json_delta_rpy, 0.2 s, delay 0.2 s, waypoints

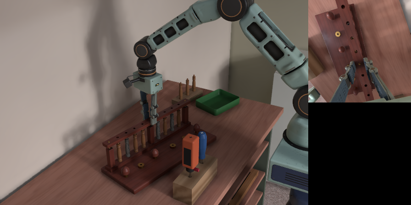R 590 40 149, 0 0 -100, 97 -24 0, 28. Base. Camera -139 1143 938, 47 -74 -48, -85 -52 -4

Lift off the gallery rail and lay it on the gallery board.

{"arm": {"position": {"x": -6.2, "y": 1.1, "z": 31.7}, "rotation": {"roll": 0.0, "pitch": -0.1, "yaw": -0.2}, "grip": 0.12}, "base": {"forward": -0.1, "left": -0.1, "turn_left": 0.0}}
